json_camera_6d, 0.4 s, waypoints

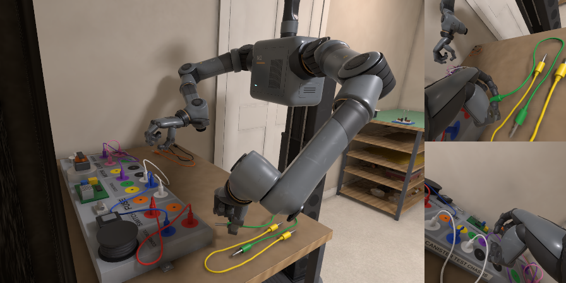R -199 20 877, -43 90 -4, -70 -36 -61, 9, tips 18 28 108, 26 65 108, 6 44 75, -13 40 67. L 42 206 625, -13 94 33, 21 35 -91, 2, tips 14 -30 108, 24 -52 110, 6 -45 64, -13 -42 57. Base. Camera 408, 4 -96 -28
{"right": {"position": [-0.199, 0.020, 0.877], "rotation": [0.566, 0.235, -0.790, -0.704, -0.362, -0.611], "gripper": 0.009, "thumb": [0.018, 0.028, 0.108], "index": [0.026, 0.065, 0.108], "middle": [0.006, 0.044, 0.075], "ring": [-0.013, 0.040, 0.067]}, "left": {"position": [0.042, 0.206, 0.625], "rotation": [0.969, 0.055, 0.241, 0.208, 0.349, -0.914], "gripper": 0.002, "thumb": [0.014, -0.030, 0.108], "index": [0.024, -0.052, 0.110], "middle": [0.006, -0.045, 0.064], "ring": [-0.013, -0.042, 0.057]}, "base": [0.000, 0.000, 0.000]}

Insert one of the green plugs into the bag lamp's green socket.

{"right": {"position": [-0.199, 0.021, 0.877], "rotation": [0.566, 0.235, -0.790, -0.704, -0.362, -0.611], "gripper": 0.009, "thumb": [0.018, 0.028, 0.108], "index": [0.025, 0.065, 0.108], "middle": [0.006, 0.044, 0.075], "ring": [-0.013, 0.041, 0.067]}, "left": {"position": [0.050, 0.191, 0.693], "rotation": [0.960, 0.186, -0.211, -0.263, 0.332, -0.906], "gripper": 0.000, "thumb": [0.018, -0.040, 0.103], "index": [0.023, -0.039, 0.101], "middle": [0.006, -0.045, 0.064], "ring": [-0.013, -0.042, 0.057]}, "base": [0.000, 0.000, 0.001]}
